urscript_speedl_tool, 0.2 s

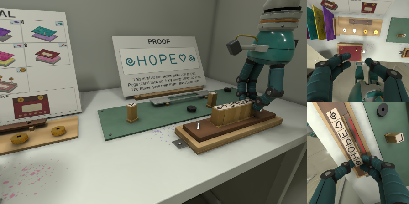R 227 130 318, -1 100 3, -3 -3 100, 11, tips 0 -15 146, 12 16 147, -12 12 145. L -265 -68 153, 0 100 0, 91 0 42, 34, tips 0 26 145, 12 -25 146, -12 -25 146. Base. Camera 989, 0 38 92, 100 0 0

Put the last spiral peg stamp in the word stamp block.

speedl(in_tool([0.000, 0.000, -0.003, 0.00, 0.00, 0.00]), a=5) # right
rq_move(228) # right
set_thumb([0.000, -0.018, 0.003]) # right
set_index([0.000, 0.021, 0.003]) # right
set_middle([0.000, 0.012, 0.000]) # right
speedl(in_tool([0.000, 0.000, 0.000, 0.00, 0.00, 0.00]), a=5) # left
rq_move(186) # left
set_thumb([0.000, 0.000, 0.000]) # left
set_index([0.000, 0.000, 0.000]) # left
set_middle([0.000, 0.000, 0.000]) # left
set_base([0.000, 0.000, 0.00])
